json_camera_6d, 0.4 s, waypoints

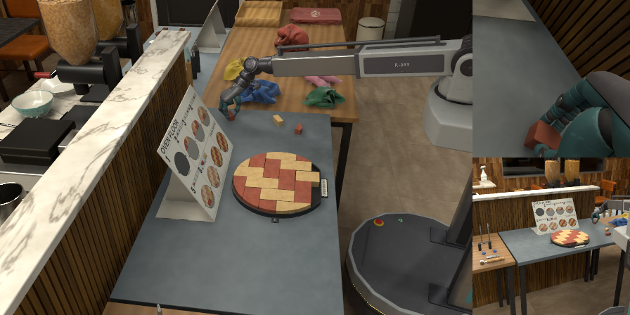R -25 -187 1814, 2 81 59, -94 21 -26, 19, tips 15 31 121, 24 64 123, 6 65 122, -8 30 75, -17 31 66. Base. Camera 1745, -2 -81 -59
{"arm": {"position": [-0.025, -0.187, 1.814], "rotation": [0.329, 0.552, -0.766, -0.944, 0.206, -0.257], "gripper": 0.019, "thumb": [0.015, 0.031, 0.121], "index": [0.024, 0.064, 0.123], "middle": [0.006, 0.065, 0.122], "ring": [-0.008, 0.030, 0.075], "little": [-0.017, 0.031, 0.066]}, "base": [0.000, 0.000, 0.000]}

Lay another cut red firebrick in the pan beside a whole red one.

{"arm": {"position": [-0.018, -0.211, 1.780], "rotation": [0.392, 0.538, -0.746, -0.920, 0.244, -0.308], "gripper": 0.004, "thumb": [0.018, 0.052, 0.113], "index": [0.022, 0.050, 0.120], "middle": [0.005, 0.054, 0.118], "ring": [-0.008, 0.029, 0.069], "little": [-0.016, 0.030, 0.060]}, "base": [0.000, 0.000, 0.000]}
